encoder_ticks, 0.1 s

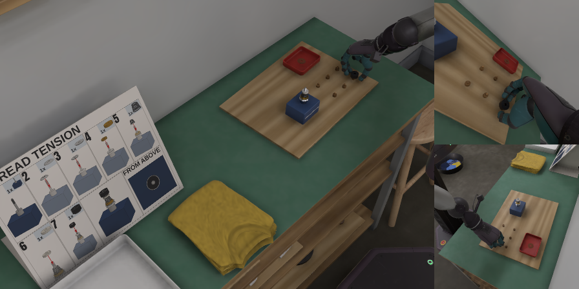R joints 69 79 46 100 44 -17 -111, 525 -203 29, 0 0 -100, 100 3 0, 30, tips 15 24 124, 24 69 125, 6 69 125, -10 40 66, -21 39 59. Torso joints 802. Base. Camera -57 991 1186, 45 -46 -76, -72 -69 0
2833,2949,2572,3181,2547,1857,780,30,15,24,124,24,69,125,6,69,125,-10,40,66,-21,39,59,802,0,0,2048

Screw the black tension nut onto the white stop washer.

2833,2950,2572,3181,2547,1857,780,24,15,29,124,24,65,125,6,65,125,-10,40,66,-21,39,58,802,0,0,2048
